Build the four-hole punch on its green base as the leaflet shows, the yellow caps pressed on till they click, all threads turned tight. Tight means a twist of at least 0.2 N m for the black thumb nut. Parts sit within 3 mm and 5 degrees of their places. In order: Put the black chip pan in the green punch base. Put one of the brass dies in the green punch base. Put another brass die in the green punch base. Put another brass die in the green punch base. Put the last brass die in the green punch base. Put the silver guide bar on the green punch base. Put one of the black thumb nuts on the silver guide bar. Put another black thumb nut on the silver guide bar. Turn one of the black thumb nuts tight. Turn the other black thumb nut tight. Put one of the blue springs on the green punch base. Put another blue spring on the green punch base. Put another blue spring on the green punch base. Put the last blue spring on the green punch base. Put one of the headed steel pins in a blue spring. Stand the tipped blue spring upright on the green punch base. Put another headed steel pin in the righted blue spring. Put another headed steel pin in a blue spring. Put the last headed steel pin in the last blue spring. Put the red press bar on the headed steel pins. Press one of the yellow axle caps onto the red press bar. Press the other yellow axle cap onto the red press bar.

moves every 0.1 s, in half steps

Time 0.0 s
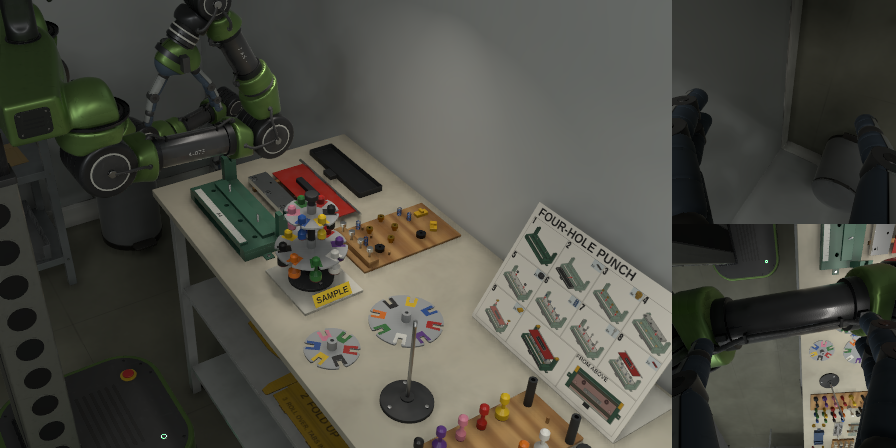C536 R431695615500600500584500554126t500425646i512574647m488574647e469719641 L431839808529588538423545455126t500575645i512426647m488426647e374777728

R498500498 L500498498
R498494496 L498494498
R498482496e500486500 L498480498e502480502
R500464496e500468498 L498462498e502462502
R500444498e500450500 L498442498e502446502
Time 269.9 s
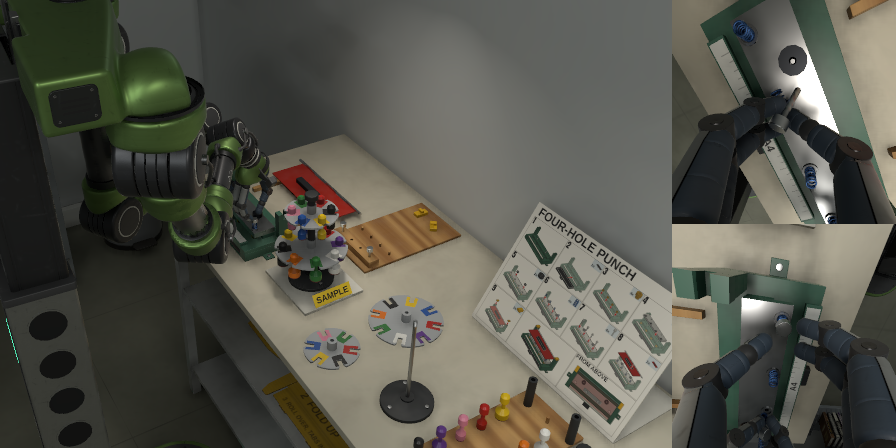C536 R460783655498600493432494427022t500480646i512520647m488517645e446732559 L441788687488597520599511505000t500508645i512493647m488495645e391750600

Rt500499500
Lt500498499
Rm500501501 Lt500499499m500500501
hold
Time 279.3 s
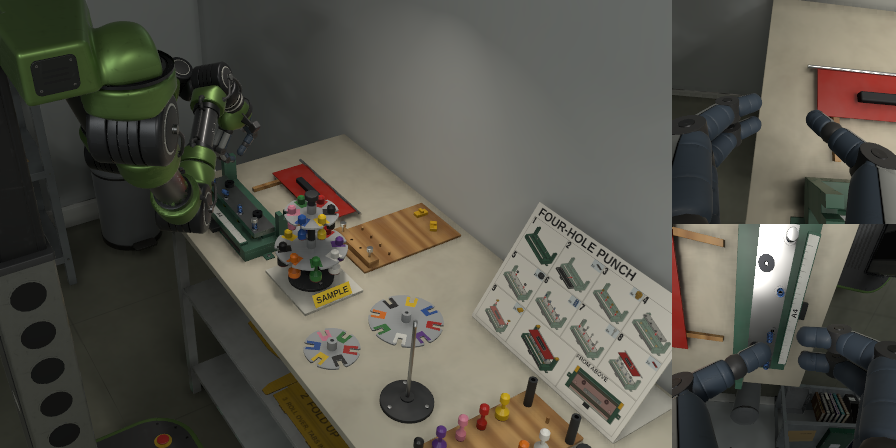C536 R447759675495600495436493423020t500481629i512518630m488518630e433731583 L447773743559571538554500416040t500529646i512472646m488472647e380743654

R452620568505478492500
R459606560507482493500
R470586551510486495500
R481554534510492497500
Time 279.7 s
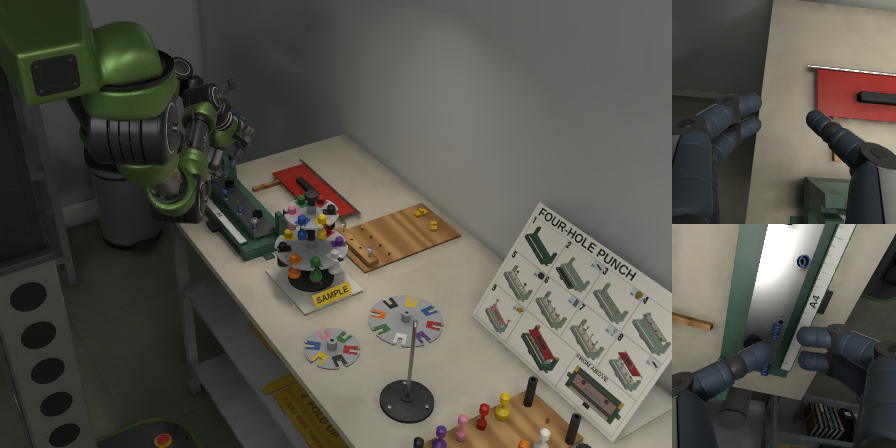C536 R441777686500600497445497417020t500481629i512518630m488518630e430728586 L447773743559571538554500416040t500529646i512472646m488472647e380743654

hold
hold
hold
hold
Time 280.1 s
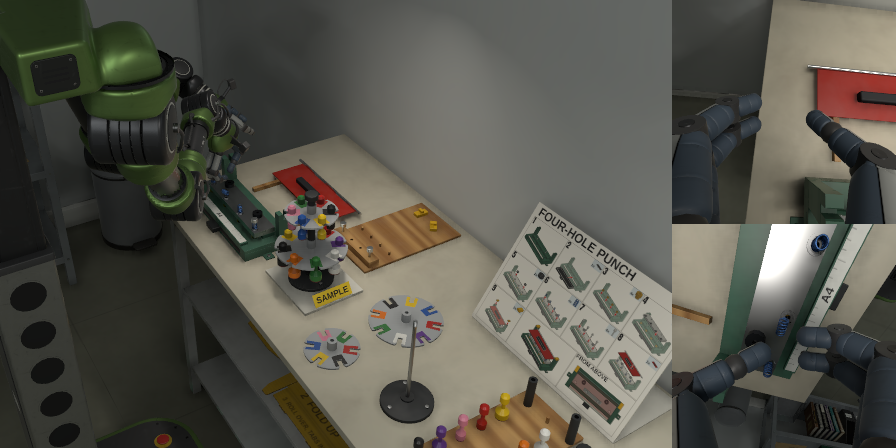C536 R440780688500600500446500416020t500481629i512518630m488518630e430728587 L447773743559571538554500416040t500529646i512472646m488472647e380743654

R500500498
hold
hold
R500518498500502500500
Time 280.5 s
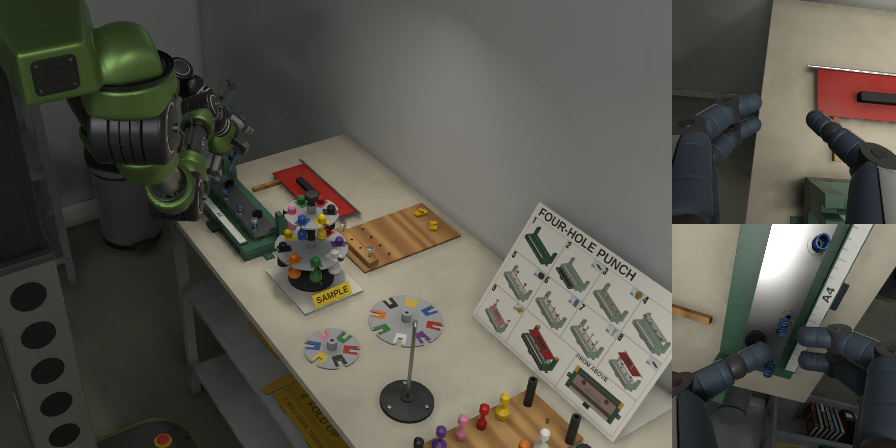C536 R440780689500600500446500416020t500481629i512518630m488518630e430728587 L447773743559571538554500416040t500529646i512472646m488472647e380743654

R502538498500504500500
R502556498500506500500
R502562500
R500554500500504500500
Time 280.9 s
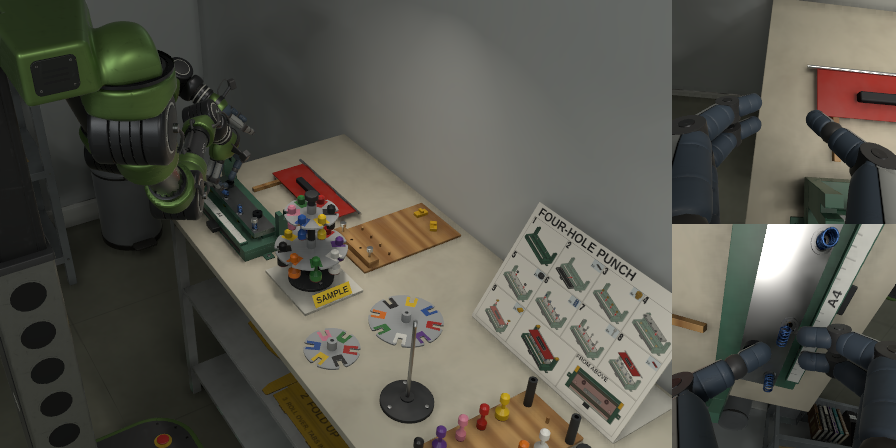C536 R440787689500600500444500417020t500481629i512518630m488518630e430727587 L447773743559571538554500416040t500529646i512472646m488472647e380743654

R500544498
R500526498
R498516496
hold
